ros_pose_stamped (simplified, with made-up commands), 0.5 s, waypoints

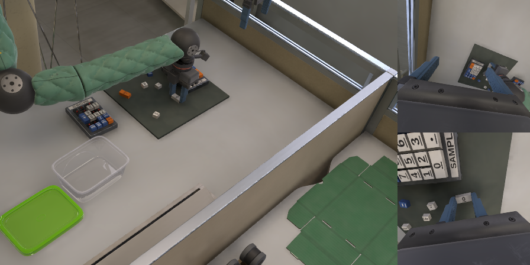R 720 53 27, 0 0 -100, 100 -6 0, 35. L 820 259 286, 0 0 -100, 0 -100 0, 110. Camera 1389 -927 1088, -35 60 -72, 78 61 13
right_pose: {position: {x: 0.7203, y: 0.0527, z: 0.0274}, orientation: {x: 0.729, y: 0.685, z: -0.003, w: 0.000}}
right_gripper: {position: 0.0351}
left_pose: {position: {x: 0.8205, y: 0.2587, z: 0.2857}, orientation: {x: -1.000, y: 0.000, z: 0.001, w: 0.000}}
left_gripper: {position: 0.1100}

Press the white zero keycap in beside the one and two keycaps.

right_pose: {position: {x: 0.7122, y: 0.0415, z: 0.0464}, orientation: {x: 0.756, y: 0.654, z: -0.001, w: 0.000}}
right_gripper: {position: 0.0302}
left_pose: {position: {x: 0.8205, y: 0.2588, z: 0.2856}, orientation: {x: -1.000, y: 0.000, z: 0.001, w: 0.001}}
